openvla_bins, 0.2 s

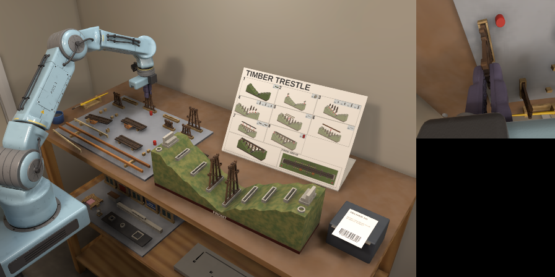R -240 -181 1667, 2 83 56, -62 44 -64, 5. Base. Camera 851, -2 -83 -55

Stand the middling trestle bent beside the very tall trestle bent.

128 125 126 128 128 128 0 128 128 128
